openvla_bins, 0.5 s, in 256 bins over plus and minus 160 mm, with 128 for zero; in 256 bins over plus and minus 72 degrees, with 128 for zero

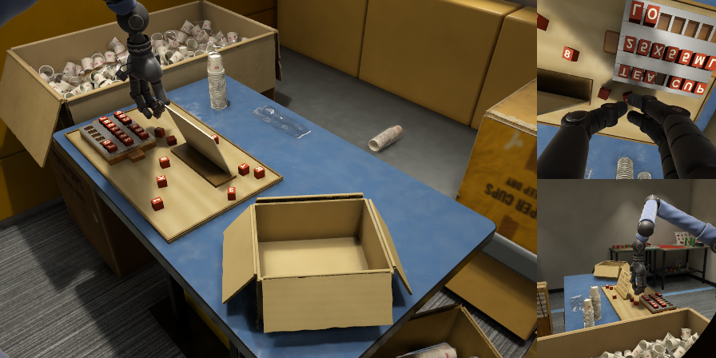R -319 -190 1281, 4 77 64, -77 -39 52, 0, tips 0 -9 174, 15 10 176, -15 12 176. Base. Camera 1492, 0 -78 -62

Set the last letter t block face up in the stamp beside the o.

125 129 128 128 129 128 31 128 121 128 128 135 128 128 133 128 128 128 128
